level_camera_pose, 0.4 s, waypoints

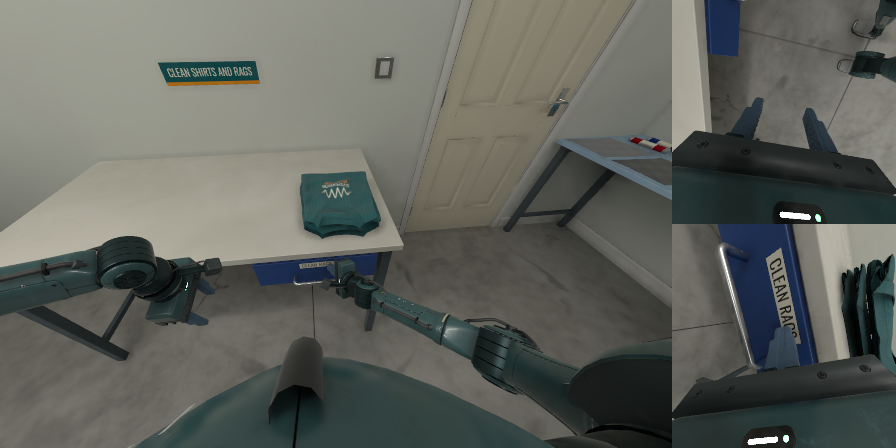R -18 637 465, -47 46 75, -5 -86 50, 0. L -290 469 239, 7 98 18, 11 17 -98, 56. Base. Head -7 43. Camera 1381, 0 68 73, 100 0 0
R496659366453546575495414550000 L428617310507598518511517402056 B500500500 E500500

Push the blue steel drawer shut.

R495659368453546575495414550000
